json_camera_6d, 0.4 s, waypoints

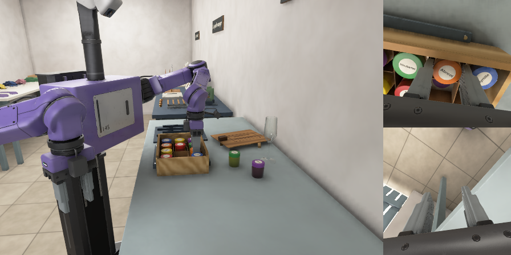R -262 165 570, 1 95 30, 63 -24 74, 46. L 16 83 994, 1 95 30, 10 30 -95, 43. Base. Camera 434, -1 -95 -30
{"right": {"position": [-0.262, 0.165, 0.570], "rotation": [-0.774, -0.185, 0.605, 0.633, -0.239, 0.736], "gripper": 0.046}, "left": {"position": [0.016, 0.083, 0.994], "rotation": [0.995, -0.038, 0.095, 0.102, 0.299, -0.949], "gripper": 0.043}, "base": [0.000, 0.000, 0.000]}

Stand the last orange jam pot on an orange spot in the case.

{"right": {"position": [-0.262, 0.165, 0.570], "rotation": [-0.774, -0.185, 0.606, 0.633, -0.239, 0.736], "gripper": 0.046}, "left": {"position": [0.018, 0.079, 0.992], "rotation": [0.995, -0.038, 0.095, 0.102, 0.299, -0.949], "gripper": 0.045}, "base": [0.000, 0.000, 0.000]}
